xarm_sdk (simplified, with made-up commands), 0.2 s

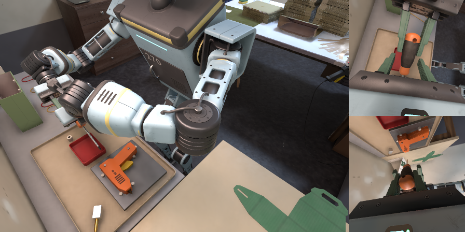R 497 -45 226, 0 86 -50, -100 0 0, 33. L 497 -16 211, 0 -60 -80, -100 -1 1, 60. Base. Camera 606 555 712, -50 -49 -71, -70 71 1
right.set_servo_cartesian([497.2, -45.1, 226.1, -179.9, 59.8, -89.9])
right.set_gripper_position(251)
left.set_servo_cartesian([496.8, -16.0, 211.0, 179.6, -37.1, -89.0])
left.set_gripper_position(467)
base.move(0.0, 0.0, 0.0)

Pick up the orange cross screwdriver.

right.set_servo_cartesian([497.1, -45.1, 226.4, -179.9, 59.9, -89.9])
right.set_gripper_position(6)
left.set_servo_cartesian([496.1, 7.0, 234.4, 179.5, -36.5, -88.4])
base.move(-0.1, -0.1, 0.0)
